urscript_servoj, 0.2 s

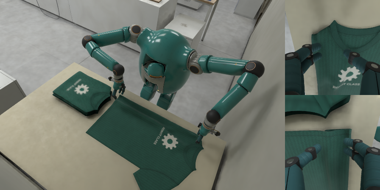R joints 82 56 -75 126 79 -84 -98, 349 -127 83, 2 -1 -100, -100 -10 -2, 47, tips 0 -33 145, 12 31 147, -12 31 147. L joints -2 124 -24 120 -72 42 24, 286 477 85, 1 0 -100, 99 11 1, 47, tips 0 33 145, 12 -32 147, -12 -31 147. Torso joints 473. Base. Camera 975 443 1098, -55 -33 -76, -60 80 9
servoj([1.4257, 0.9803, -1.3133, 2.2062, 1.3834, -1.4670, -1.7029]) # right
rq_move(160) # right
set_thumb([0.000, -0.033, 0.145]) # right
set_index([0.012, 0.031, 0.147]) # right
set_middle([-0.012, 0.031, 0.147]) # right
servoj([-0.0363, 2.1670, -0.4142, 2.0977, -1.2601, 0.7372, 0.4246]) # left
rq_move(160) # left
set_thumb([0.000, 0.033, 0.145]) # left
set_index([0.012, -0.032, 0.147]) # left
set_middle([-0.012, -0.031, 0.147]) # left
set_torso([0.473])
set_base([0.000, 0.000, 0.0000])

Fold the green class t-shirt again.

servoj([1.4430, 0.9552, -1.3037, 2.1012, 1.4169, -1.4678, -1.7826]) # right
rq_move(161) # right
set_thumb([0.000, -0.033, 0.146]) # right
set_index([0.012, 0.031, 0.146]) # right
set_middle([-0.012, 0.032, 0.147]) # right
servoj([-0.0938, 1.9883, -0.1998, 2.0016, -1.3506, 0.9555, 0.4464]) # left
rq_move(161) # left
set_index([0.012, -0.031, 0.147]) # left
